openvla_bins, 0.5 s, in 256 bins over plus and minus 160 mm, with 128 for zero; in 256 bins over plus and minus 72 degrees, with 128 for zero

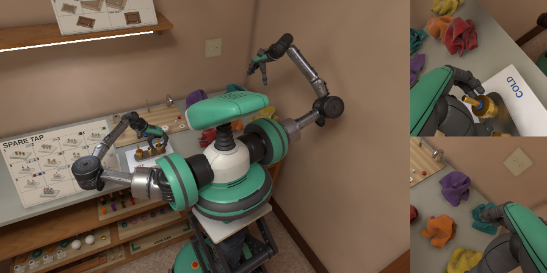R 250 -282 1138, 0 75 66, -51 -56 65, 96, tips 15 -12 123, 21 106 124, 4 106 125, -13 107 122, -28 104 102. L -242 48 1227, -1 76 64, -91 25 -32, 43, tips 15 -18 124, 24 -77 125, 6 -75 126, -10 -41 58, -22 -40 53. Base. Camera 920, 0 -75 -66

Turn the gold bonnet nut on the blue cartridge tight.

128 128 128 128 128 128 255 128 128 128 128 128 128 128 128 128 128 128 128 128 128 128 129 128 128 129 59 68 114 128 128 128 128 130 128 129 128 128 128 127 131 129 128 132 128 128 128
